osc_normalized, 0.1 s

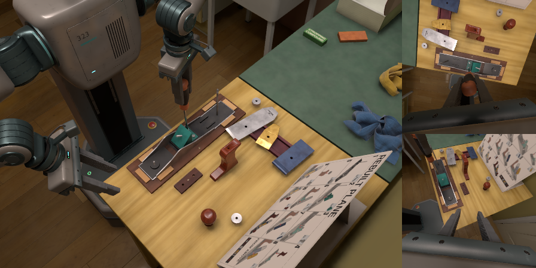R 469 -246 193, 25 44 -86, 87 -49 0, 51. L 408 46 209, -1 -1 -100, 34 -94 1, 35. Base. Camera 906 -346 959, -41 37 -83, 70 71 -3

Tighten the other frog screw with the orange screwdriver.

[0.000, 0.000, 0.000, 0.000, 0.000, 0.000, 0.21, -0.001, -0.001, -0.005, 0.001, -0.003, 0.190, 0.98, 0.000, 0.000, 0.000]
